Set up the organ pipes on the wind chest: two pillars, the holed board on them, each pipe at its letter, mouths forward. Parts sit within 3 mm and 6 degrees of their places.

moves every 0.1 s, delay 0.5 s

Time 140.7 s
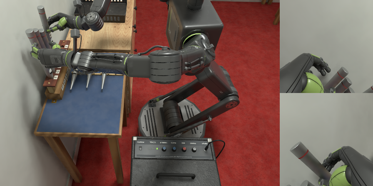C551 R398655463415527455453499588020t515527624i523561625m506562625r490543556l478542551e478617526 L411643418451526583587513548036t515479624i524427625m506428626r490460566l478460559e519611361

L533511486486510505500
L533511485486510505500
L534510487486510505500
L533509488486511505500
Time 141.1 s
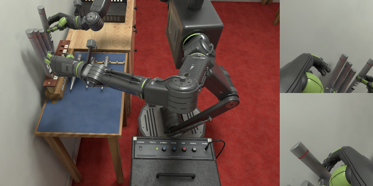C551 R398655463415527455453499588020t515527624i523561625m506562625r490543556l478542551e478617527 L425649411461540583591527530036t515479624i524427625m506428626r490460566l478461559e531625347

L533510488486511504500
L532511487486510504500
R501499501 L532511487486510504500
L530510487487509504500
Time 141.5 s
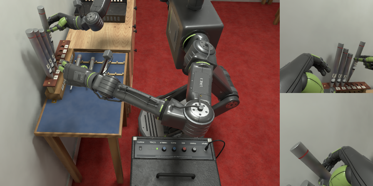C551 R398655463415527455453499588020t515527624i523561625m506562625r490543556l478542551e478618527 L439656403469555578592538510036t515479624i524427625m506428626r490460566l479461559e544643339

L523507490490507503500
L516505494493505502500
L508503498
L503500501499501500500
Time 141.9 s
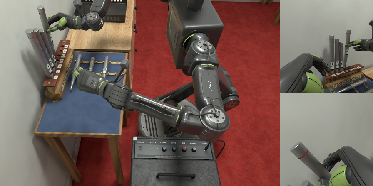C551 R398655463415527455453499588020t515527624i523561625m506562625r490543556l478542551e478618527 L454662396476569568589544487036t515479624i524427625m506428626r490460566l479461559e556648337

hold
hold
hold
hold
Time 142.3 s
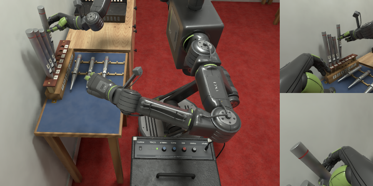C551 R398655463415527455453499588020t515527624i523561625m506562625r490543556l478542551e477618527 L462665391478577561585545474036t515479624i524427625m506428626r490460566l479461559e565649337

R501501500501499499500
R500504498501498497500
R500505498501497497500
R501504499501498497500
R501502500 L501499501
hold
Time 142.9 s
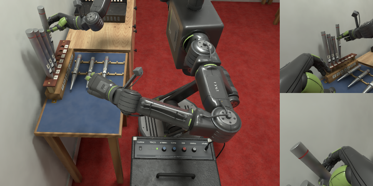C551 R398655463415528455453498588020t515527624i523561625m506562625r490543556l478542551e477618527 L463665392479577561585545473036t515479624i524427625m506428626r490460566l479461559e565649337

hold
hold
R501499502500499500500
R500501503
